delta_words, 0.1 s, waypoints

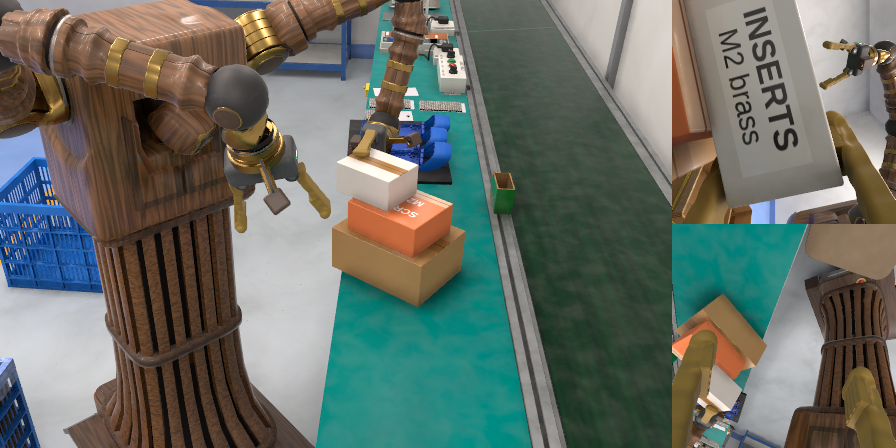R -69 476 803, 19 92 35, -98 20 0, 100. L 53 592 1162, -25 -1 -97, 0 -100 1, 60. Camera 772, 0 52 85, 100 -1 0

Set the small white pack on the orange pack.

R right 1 down 1 near 2 tipaway 0 L right 1 tipleft 1 open 20
